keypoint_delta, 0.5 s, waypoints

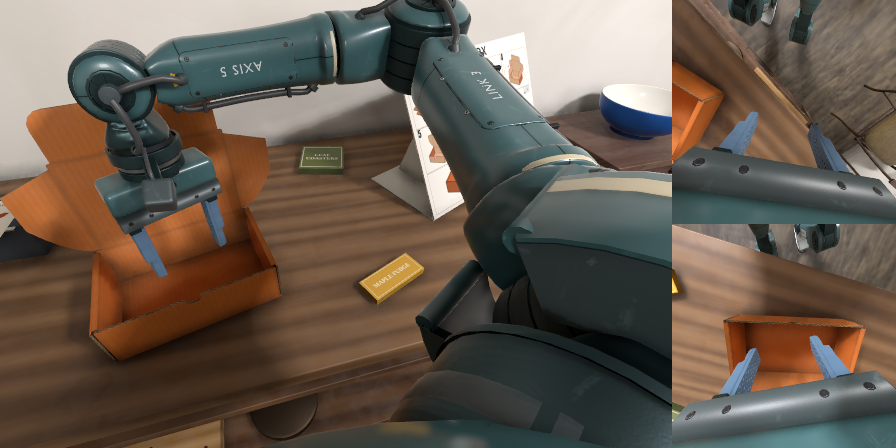R -191 312 295, 3 100 -6, -73 -1 -68, 70. L -385 310 95, 6 100 -2, -64 2 -77, 70. Base. Head -45 42. Camera 448, 0 67 74, 100 0 0

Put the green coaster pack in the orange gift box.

R626497616535497531425500559 L500500500 B500500500
